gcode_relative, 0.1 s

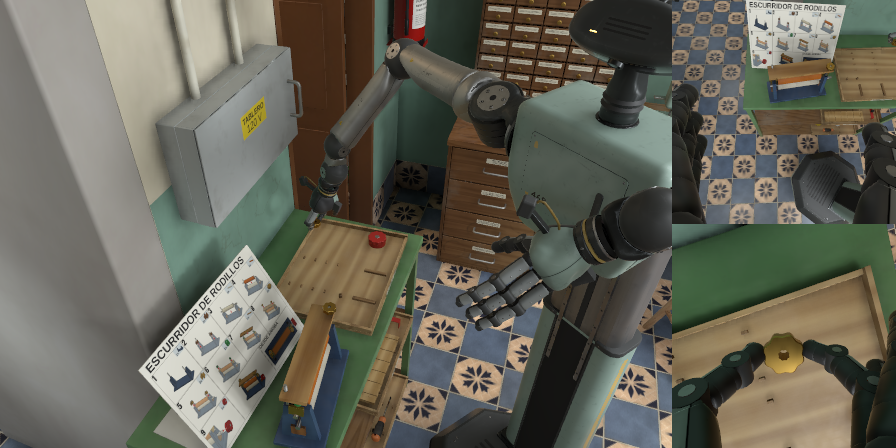R 270 -714 122, 13 -32 -94, -91 -41 2, 28, tips 0 -24 144, 23 86 142, 0 22 146, -23 78 145. L 414 89 621, 40 -62 -68, -85 -53 -2, 126, tips 0 76 145, 23 -74 147, 0 -74 147, -23 -74 147. Base. Camera 890 467 1195, -39 -67 -63, -85 53 -3

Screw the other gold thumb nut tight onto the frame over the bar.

T1 G91 G1 X15.8 Y19.0 Z8.6 A-1.0 B-1.1 C2.2 S13.8
